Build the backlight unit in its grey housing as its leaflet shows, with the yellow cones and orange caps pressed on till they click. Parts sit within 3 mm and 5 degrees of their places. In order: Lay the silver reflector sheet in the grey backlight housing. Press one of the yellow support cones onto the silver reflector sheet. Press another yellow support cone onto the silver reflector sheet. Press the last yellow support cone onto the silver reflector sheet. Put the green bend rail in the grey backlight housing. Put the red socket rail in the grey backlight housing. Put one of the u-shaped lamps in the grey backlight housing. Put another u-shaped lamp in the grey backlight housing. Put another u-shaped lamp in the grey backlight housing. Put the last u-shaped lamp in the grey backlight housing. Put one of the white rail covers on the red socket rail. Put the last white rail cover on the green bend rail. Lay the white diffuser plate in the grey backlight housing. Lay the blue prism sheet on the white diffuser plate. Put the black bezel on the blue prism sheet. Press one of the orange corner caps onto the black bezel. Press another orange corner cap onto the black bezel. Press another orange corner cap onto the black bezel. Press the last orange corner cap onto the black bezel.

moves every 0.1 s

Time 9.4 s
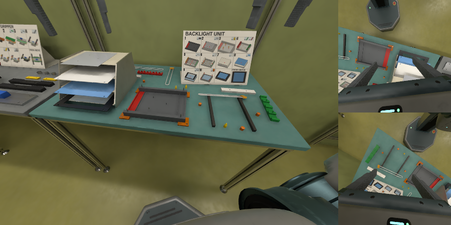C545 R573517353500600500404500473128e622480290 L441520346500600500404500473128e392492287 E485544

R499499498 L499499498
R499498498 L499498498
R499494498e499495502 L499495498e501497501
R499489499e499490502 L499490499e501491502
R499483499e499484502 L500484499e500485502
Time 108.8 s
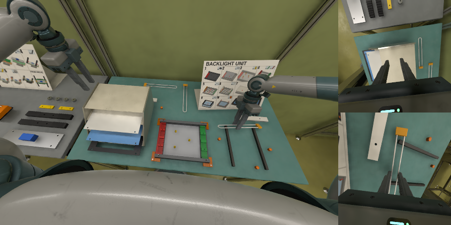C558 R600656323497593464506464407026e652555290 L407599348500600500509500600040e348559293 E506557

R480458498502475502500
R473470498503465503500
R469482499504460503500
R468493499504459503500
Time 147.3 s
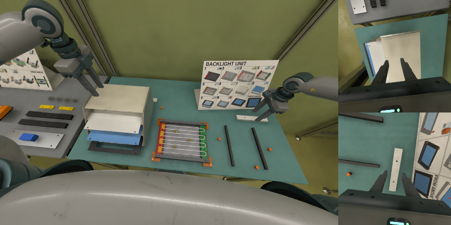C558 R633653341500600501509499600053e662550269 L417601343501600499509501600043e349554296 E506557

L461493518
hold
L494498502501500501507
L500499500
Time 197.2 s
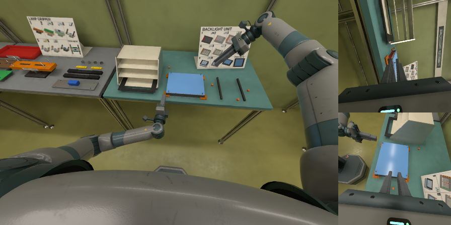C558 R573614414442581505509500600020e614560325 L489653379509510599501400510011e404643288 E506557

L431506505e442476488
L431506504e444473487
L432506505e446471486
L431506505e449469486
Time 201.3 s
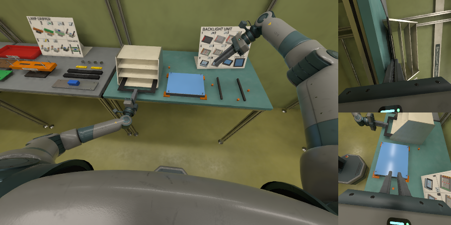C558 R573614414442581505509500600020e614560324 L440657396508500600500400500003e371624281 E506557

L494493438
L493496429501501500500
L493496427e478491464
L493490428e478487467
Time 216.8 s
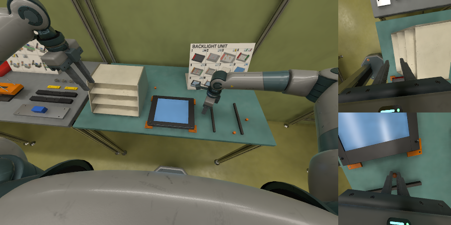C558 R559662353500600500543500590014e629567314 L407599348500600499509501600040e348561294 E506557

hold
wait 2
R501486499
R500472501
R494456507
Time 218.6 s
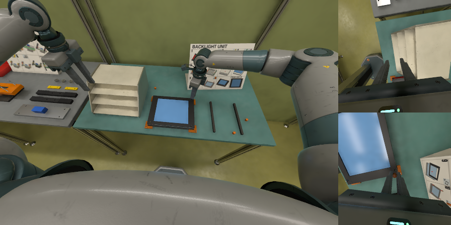C558 R540648373500600500544500590014e609560328 L407600348500600499509501600040e348561293 E506557

hold
hold
R499501500
R498502501
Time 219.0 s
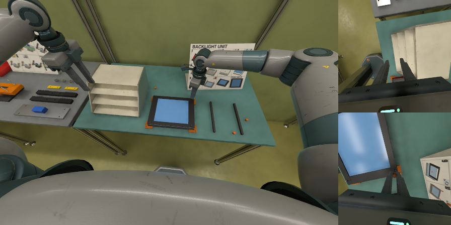C558 R539648374500600500544500590014e609560328 L407600348500600499509501600040e348561293 E506557

R496504502
R496504501
R496504501
R498505500
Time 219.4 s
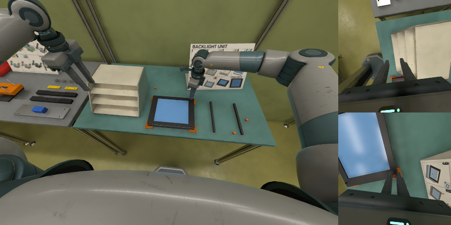C558 R538650374500600500544500590014e607561329 L407600348500600499509501600040e349561293 E506557

R499505500
R500506499
R501506499
R501506499
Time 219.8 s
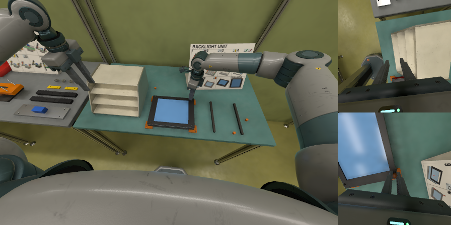C558 R538652374500600500544500590014e606563329 L407600348500600499509501600040e348561293 E506557

R501506499
R501506499
R501506499
R501505499
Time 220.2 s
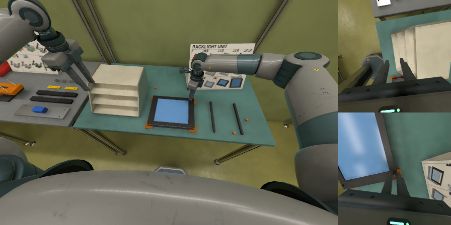C558 R538654375500600500544500590014e606564329 L407600348501600499509501600040e349561294 E506557

hold
hold
hold
hold
R501502499
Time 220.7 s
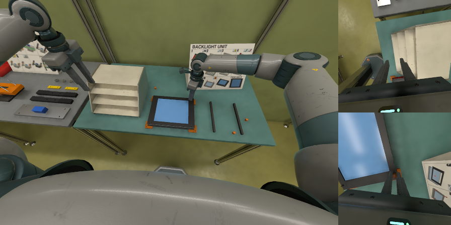C558 R538654375500600500544500590014e606564329 L407600348501600499509501600040e349561294 E506557

R501499499500500500515
R501499499500500500510
hold
hold
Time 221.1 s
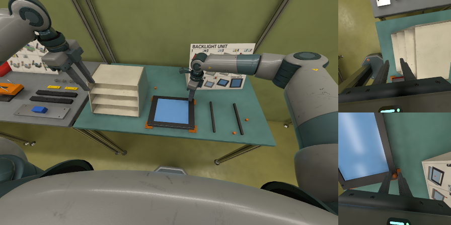C558 R538654375501600500544500590024e606564329 L407600348500600499509501600040e349561293 E506557

R501495498
R501483497
R505471494
R518472482501502500505
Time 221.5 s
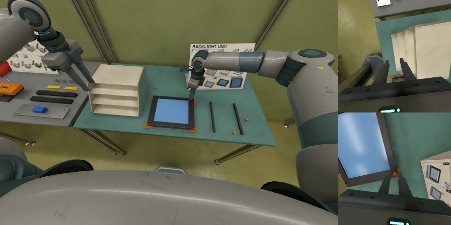C558 R538648374501600500544499590024e607562328 L407600348501600499509501600040e349561293 E506557

R534482467500504500504
R547493453500506500500
R552497449500506501500
R553499447500506501500e554494461
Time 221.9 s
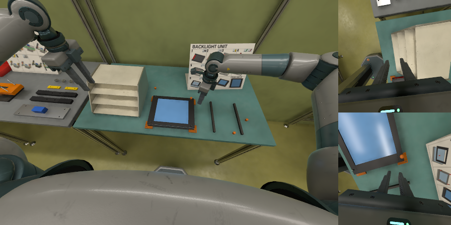C558 R550646362500600501549499587028e622559320 L408600348501600499509501600040e348561293 E506557

R552499447499506500503e552496458
R552500447499507500500e551496454
R552499447499507500500
R552500447499507500500
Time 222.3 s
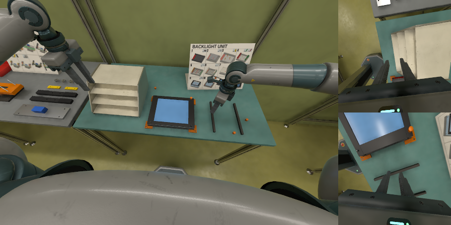C558 R567645346500600501555499584031e640557305 L407600348501600499509501600040e348561293 E506557

R552499447499506500504
R552500447499506500500
R552500448499506500500
R551502448499506500500
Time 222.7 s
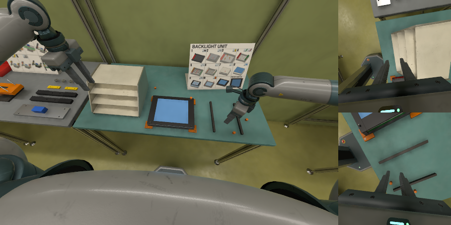C558 R586645327500600501561499579035e655557285 L407600348501600499509501600040e348561294 E506557

R548505451499506500500e529499436
R536516463499505499500
R522525477499503499505
R509523490
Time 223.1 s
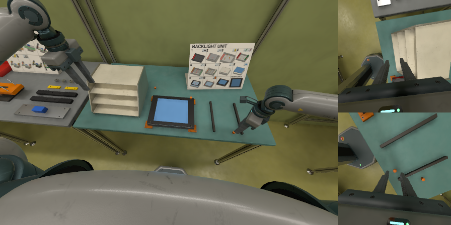C558 R597650316500600500565500576040e662558268 L407599348500600499509501600040e348561294 E506557

R503514497500500500497
hold
hold
hold
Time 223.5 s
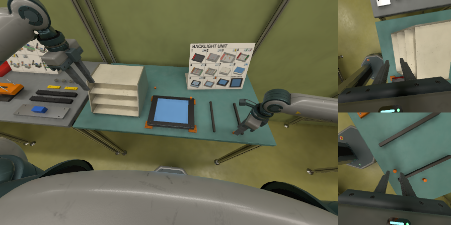C558 R598653316500600500565500576037e663559267 L407599348500600499509501600040e348561294 E506557

hold
R500500499
hold
hold
hold
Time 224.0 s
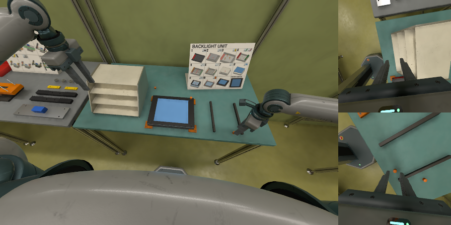C558 R598653316500600500565500576037e663559267 L407599348500600499509501600040e348561294 E506557

R499509500500501500500
R499520502
R499527502
R499526501
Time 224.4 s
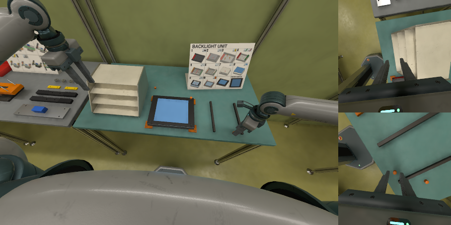C558 R598658316500600500566500575037e662561269 L407599348500600499509501600040e348561294 E506557

R499518500500500500500
hold
hold
hold
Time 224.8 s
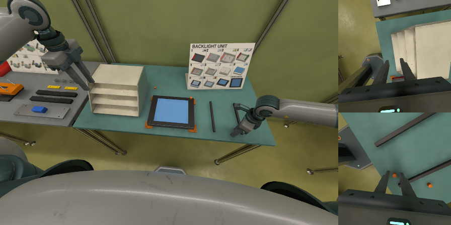C558 R597662317500600500566500575037e661563270 L407599348500600499509501600040e348561294 E506557

R500499499500500500472
hold
hold
hold
hold
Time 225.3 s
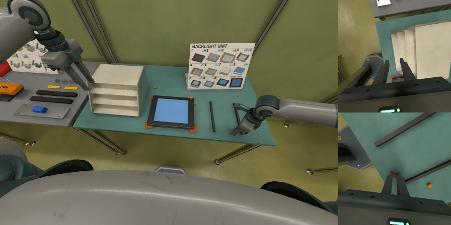C558 R597662317500600500566500575014e661563270 L407599348500600499509501600040e348561294 E506557

R500499499500500500494
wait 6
R499485500
R497471500500499500500
R489456501500496500500e499482505
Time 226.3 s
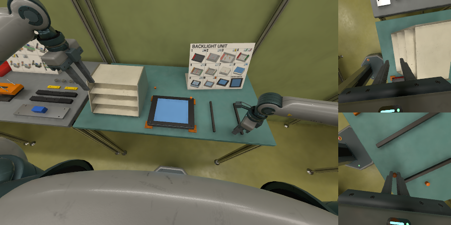C558 R597659317500600500566500575014e662562270 L407599348500600499509501600040e348561294 E506557

R477452501500492500500e495480516
R460459504500486500500e486482536
R447473506500481499500
R438485507500477499500
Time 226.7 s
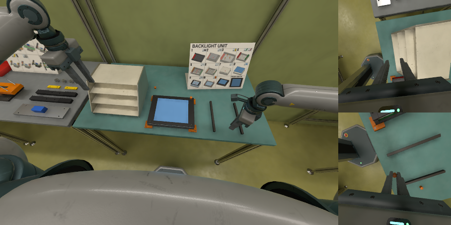C558 R584644318500600500553500585014e658556278 L407599348500600499509501600040e348560294 E506557

R434492507500476500500
R433495507500476501500
R433495506500476501500e450501564
R433495506500476501500e448499561
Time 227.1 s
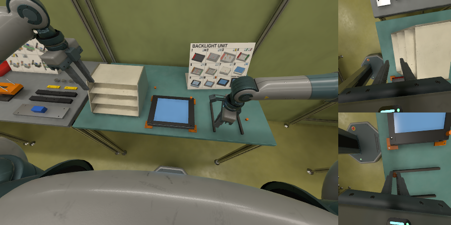C558 R562643321501600500528500596014e645557300 L407599348500600499509501600040e348561294 E506557

R433495506500475501500e443498558
R433496507500475501500e439499554
R436497507500477501500
R450507505500482501500
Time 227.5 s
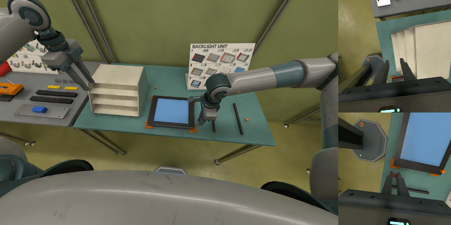C558 R541643323501600500501500600014e626556318 L407600348500600499509501600040e349561294 E506557

R468517502501488501500
R485517500
hold
hold
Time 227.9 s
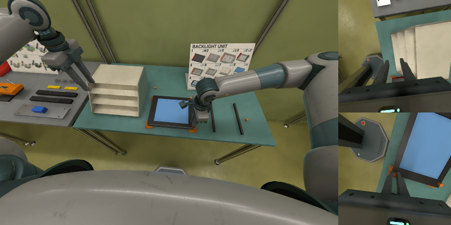C558 R535647323500600501493499600014e618560323 L408600348500600499509501600040e348561294 E506557

R500501499500500500500
R500500499
hold
R500500499
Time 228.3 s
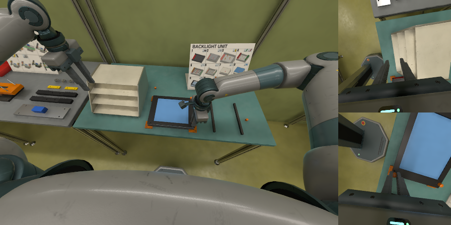C558 R535648324500600500493500600014e617561323 L407600348501600499509501600040e349561294 E506557

R500502499
R498504498
R497505498
R496505498
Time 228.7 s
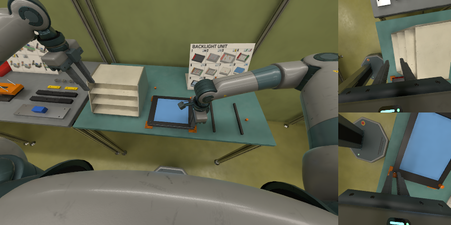C558 R534649323500600500493500600014e616562324 L407600348500600499509501600040e348561294 E506557

R497505498
R498505499
R500506499
R500506499
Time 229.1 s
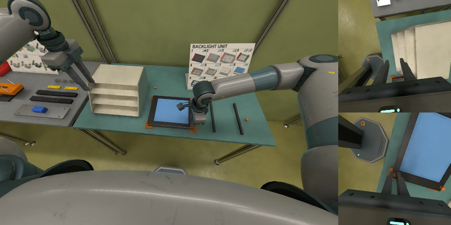C558 R533651323500600500493500600014e616563324 L407600348500600499509501600040e349561294 E506557

R501506499
R500506499
R501506499
R500507499
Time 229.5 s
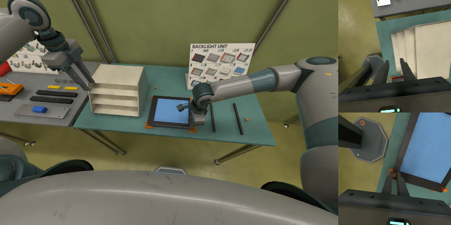C558 R533653323500600500493500600014e615565324 L407600348500600499509501600040e349561294 E506557

R501507499
hold
R500506499
hold
hold
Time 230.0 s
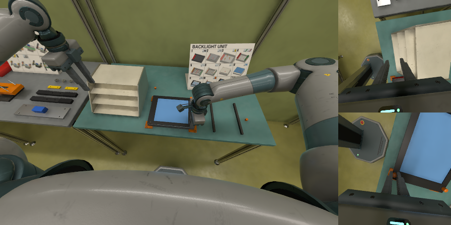C558 R533654324500600500493500600014e615565325 L407600348501600499509501600040e349561294 E506557

R500503499 L514501511e509498516
R500500499500500500514 L527503522e518494530
R500500499500500501510 L543505536e527489544
R501497499 L551506543e535489551
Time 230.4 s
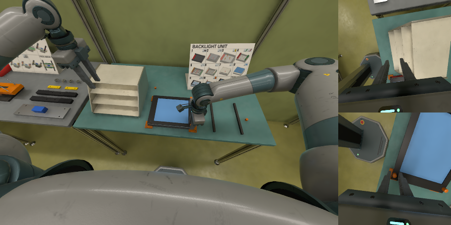C558 R533654324501600500493500600024e615565325 L414601354501600499509501600040e353559301 E506557

R502483499e503499497 L556507546500499500500e542487555
R506467499e507475498 L557507546500497501500e548491555
R523459499500501500500e522466488 L557507547501494502500e553493555
R542459501500502500504e541461475 L556508547501491503500e556489552
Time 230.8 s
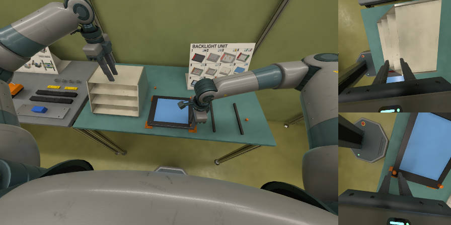C558 R535646323500600501493499600024e618560323 L431604369500600498506502600040e367555319 E506557

R558462501500503500500e555468460 L556508548501486504500e561489550
R564463502500504500500e557472453 L556508547500482506503e567491549
R566463502500504500500e556475448 L556507547500477507500e574491545
R565464501499504500504e552478445 L555509546499474508495e580486542
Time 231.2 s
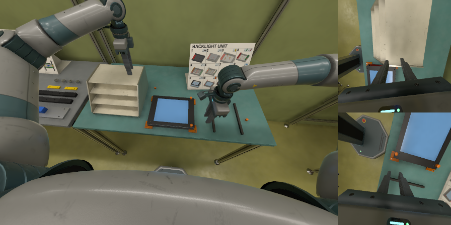C558 R554634324500600501497499600028e636550309 L449606385494600496488503599043e387552334 E506557

R565464501499504500500e548480442 L552513545499472509500e582488536
R564464502 L548519542499472509500e584497531
R565463502500504499500 L542528536500475508500e579509525
R564463502500503499504 L535538529500479507500e570518518
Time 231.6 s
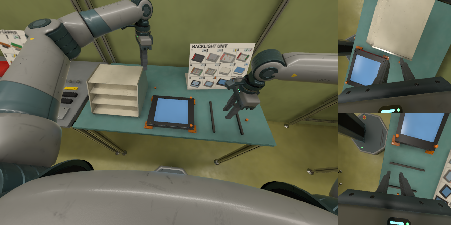C558 R572624325499600500500500600032e651543289 L463611398487599491462503592038e413550346 E506557

R564463501500504499500 L525546521501484505500e555523512
R563464502500504499500 L516551514501489503500
R563463502499504499500 L508553508501493502500
R562463502499504499504 L503553503
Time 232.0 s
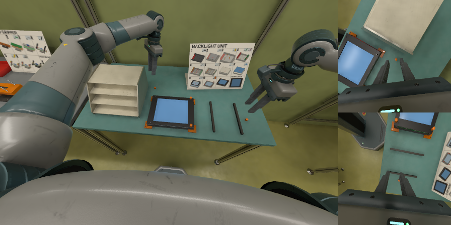C558 R593612327499600500505500600036e660542271 L471625405483598488446501584038e428557349 E506557

R559465502 L500553501
R553470501500503499500 L500551499
R536479500 L500549499
R519488500 L499544498
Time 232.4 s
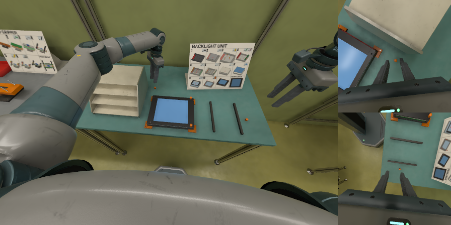C558 R614600328499600500509500600040e664542259 L472644406482598488444500583038e431567348 E506557

L498531499
R500498500 L498517499
hold
hold
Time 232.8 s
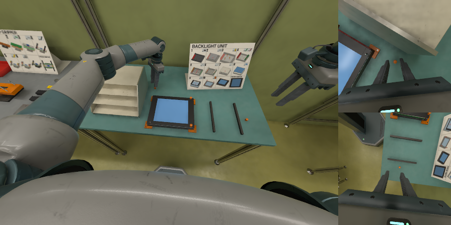C558 R615599328500600500509500600040e664542258 L472652406482598488444500583038e432572348 E506557

hold
hold
hold
hold
R497498499 L497499499
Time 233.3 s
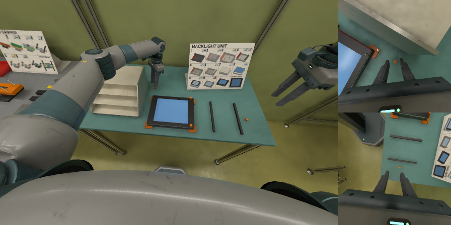C558 R615600328500600500509500600040e664542259 L472653406482598488444500583038e432572348 E506557

R497498499
hold
L498499499
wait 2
L499509499e506502499
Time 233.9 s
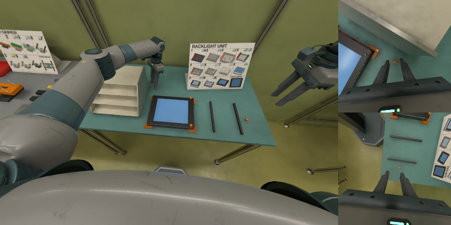C558 R615599328500600500509500600040e664542259 L472652406482598488444500583038e431572348 E506557

L499519499
L499526499500500499500
L500525498
L499517498
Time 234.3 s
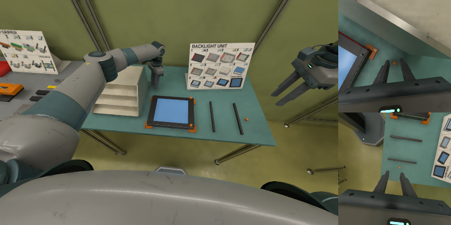C558 R615599328500600500509500600040e664542259 L472659406483598488444501583038e433575347 E506557

hold
L498502499
hold
R499499499 L499500499501500500471
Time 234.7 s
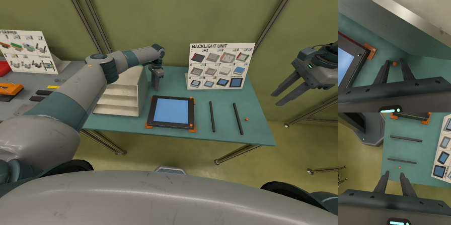C558 R615599328500600500509500600040e664542259 L472662406483598488444501583038e434576347 E506557

L499499499
hold
L499499499500500500500
hold
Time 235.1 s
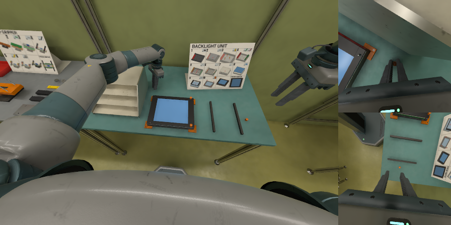C558 R615599328500600500509500600040e664542259 L472662406483598489444500583014e433576347 E506557

L499499498500500500494
hold
hold
hold
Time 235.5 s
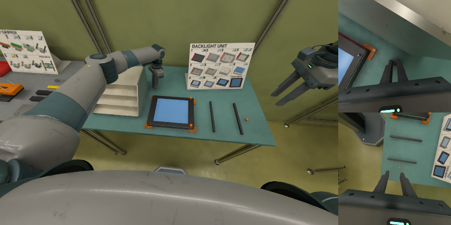C558 R615599328500600500509500600040e664542259 L472662406483598489444500583014e433576347 E506557

L499499499
hold
L500492499
L499479499
L500464494500501500500
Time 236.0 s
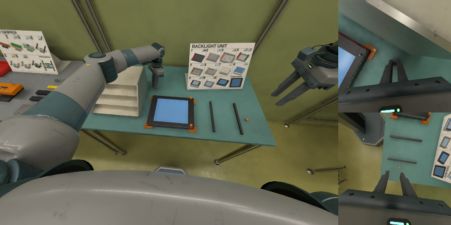C558 R615599328500600500509500600040e664542259 L472659406483598489444500583014e433575347 E506557

L502453485500504500500
L506453472500508500500
L508462457499512500500e473479500
L511473446499514500500
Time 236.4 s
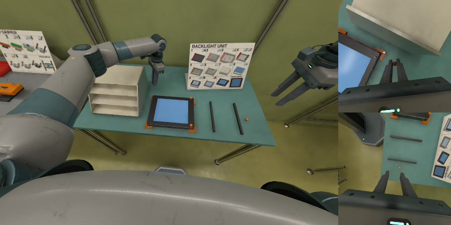C558 R615599328500600500509500600040e664542259 L474645398482598491452499588014e424568347 E506557

L512483439498516500500
L511495445498515500500
L507510460498511500500
L504517477
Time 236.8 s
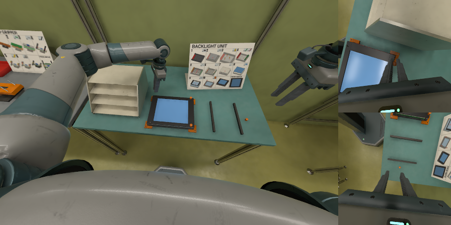C558 R615599328500600500509500600040e664542259 L478644382480598494466499594014e416566346 E506557

L502515489
hold
hold
hold
